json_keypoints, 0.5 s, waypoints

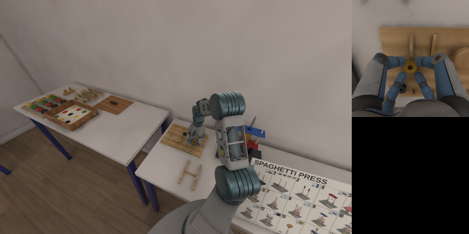R 508 -240 40, 0 0 -100, 100 -7 0, 36, tips 0 -27 158, 28 0 157, 0 28 158, -28 0 158. Base. Camera 18 128 760, 70 -32 -64, -41 -91 0
{"arm": {"points": [508.2, -240.8, 160.4, 480.3, -238.2, 40.4, 536.1, -242.3, 40.4], "thumb": [0.0, -26.9, 157.9], "index": [27.8, 0.0, 157.3], "middle": [0.0, 28.1, 157.6], "ring": [-28.0, 0.0, 157.5]}, "base": [0.0, 0.0, 0.000]}

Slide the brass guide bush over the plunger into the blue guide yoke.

{"arm": {"points": [508.1, -240.8, 154.3, 492.3, -239.1, 34.3, 524.2, -241.5, 34.3], "thumb": [0.0, -21.3, 157.2], "index": [21.9, 0.0, 157.4], "middle": [0.0, 23.5, 157.8], "ring": [-19.0, 0.0, 157.6]}}
